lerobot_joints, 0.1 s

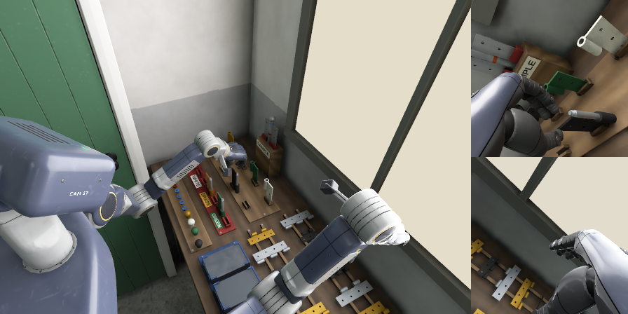R joints -10 68 15 87 -15 -115 -11, 582 -198 1170, 0 0 -100, 100 0 0, 96, tips 15 -12 123, 21 106 124, 4 106 125, -13 107 122, -28 104 102. L joints 47 44 -45 92 19 -80 -9, 581 353 987, 9 33 -94, -99 15 -4, 20, tips 15 -29 124, 24 -65 125, 6 -64 125, -10 -40 66, -21 -39 60. Torso joints 620. Base. Camera 134 -327 1749, 42 63 -66, 83 -55 0
{"right_j1.pos": -10.0, "right_j2.pos": 67.6, "right_j3.pos": 14.6, "right_j4.pos": 86.8, "right_j5.pos": -14.8, "right_j6.pos": -114.9, "right_j7.pos": -11.2, "right_grip.pos": 100, "right_thumb_x.pos": 15.0, "right_thumb_y.pos": -12.0, "right_thumb_z.pos": 123.1, "right_index_x.pos": 21.1, "right_index_y.pos": 105.6, "right_index_z.pos": 124.2, "right_middle_x.pos": 4.0, "right_middle_y.pos": 106.3, "right_middle_z.pos": 125.3, "right_ring_x.pos": -12.5, "right_ring_y.pos": 106.7, "right_ring_z.pos": 121.6, "right_little_x.pos": -28.1, "right_little_y.pos": 104.3, "right_little_z.pos": 102.2, "left_j1.pos": 46.6, "left_j2.pos": 43.9, "left_j3.pos": -44.8, "left_j4.pos": 92.0, "left_j5.pos": 18.5, "left_j6.pos": -80.4, "left_j7.pos": -9.3, "left_grip.pos": 21, "left_thumb_x.pos": 14.6, "left_thumb_y.pos": -29.2, "left_thumb_z.pos": 124.4, "left_index_x.pos": 23.9, "left_index_y.pos": -64.7, "left_index_z.pos": 125.1, "left_middle_x.pos": 6.2, "left_middle_y.pos": -64.4, "left_middle_z.pos": 124.9, "left_ring_x.pos": -9.8, "left_ring_y.pos": -39.8, "left_ring_z.pos": 66.2, "left_little_x.pos": -21.4, "left_little_y.pos": -38.7, "left_little_z.pos": 60.0, "t1.pos": 620.2, "forward.pos": 0.0, "left.pos": 0.0, "turn_left.pos": 0.0}

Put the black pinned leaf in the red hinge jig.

{"right_j1.pos": -10.0, "right_j2.pos": 67.6, "right_j3.pos": 14.6, "right_j4.pos": 86.8, "right_j5.pos": -14.8, "right_j6.pos": -114.9, "right_j7.pos": -11.2, "right_grip.pos": 100, "right_thumb_x.pos": 14.9, "right_thumb_y.pos": -12.0, "right_thumb_z.pos": 123.1, "right_index_x.pos": 21.1, "right_index_y.pos": 105.6, "right_index_z.pos": 124.2, "right_middle_x.pos": 3.9, "right_middle_y.pos": 106.3, "right_middle_z.pos": 125.3, "right_ring_x.pos": -12.6, "right_ring_y.pos": 106.7, "right_ring_z.pos": 121.6, "right_little_x.pos": -28.2, "right_little_y.pos": 104.3, "right_little_z.pos": 102.2, "left_j1.pos": 47.4, "left_j2.pos": 41.2, "left_j3.pos": -45.6, "left_j4.pos": 91.6, "left_j5.pos": 17.4, "left_j6.pos": -77.3, "left_j7.pos": -10.4, "left_grip.pos": 21, "left_thumb_x.pos": 14.5, "left_thumb_y.pos": -28.8, "left_thumb_z.pos": 124.1, "left_index_x.pos": 24.2, "left_index_y.pos": -64.9, "left_index_z.pos": 125.7, "left_middle_x.pos": 6.1, "left_middle_y.pos": -63.7, "left_middle_z.pos": 124.8, "left_ring_x.pos": -9.9, "left_ring_y.pos": -40.4, "left_ring_z.pos": 65.5, "left_little_x.pos": -21.2, "left_little_y.pos": -38.7, "left_little_z.pos": 60.0, "t1.pos": 620.2, "forward.pos": 0.0, "left.pos": 0.0, "turn_left.pos": 0.0}
